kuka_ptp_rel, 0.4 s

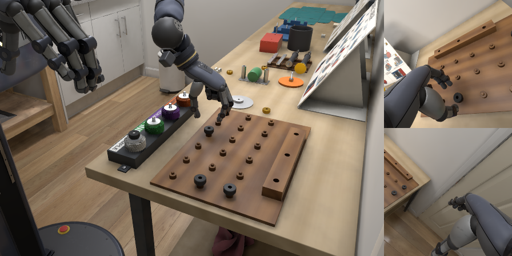R joints 97 70 -60 127 -97 97 -126, 440 -278 331, 0 0 -100, 100 0 0, 96, tips 15 -12 123, 21 106 124, 4 106 125, -13 107 122, -28 104 102. L joints 99 37 -116 113 49 -68 98, 541 133 72, -2 0 -100, -99 -14 2, 42, tips 15 -18 124, 24 -75 125, 6 -77 125, -10 -41 65, -21 -39 59. Torso joints 712. Base. Camera 703 -587 472, -24 83 -51, 96 27 -1

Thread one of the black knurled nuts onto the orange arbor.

R: PTP_REL {A1 -0.19, A2 0.11, A3 -0.10, A4 0.10, A5 -0.15, A6 -0.22, A7 0.00}
L: PTP_REL {A1 -2.26, A2 -1.93, A3 -0.14, A4 -1.70, A5 -1.35, A6 -2.67, A7 5.07}
L: GRIP(40.5)
L: SET_thumb({thumb_x -0.5, thumb_y 0.2, thumb_z 0.0})
L: SET_index({index_x 0.0, index_y 1.2, index_z 0.0})
L: SET_middle({middle_x -0.1, middle_y 1.5, middle_z 0.0})
SET_torso({t1 1.4})
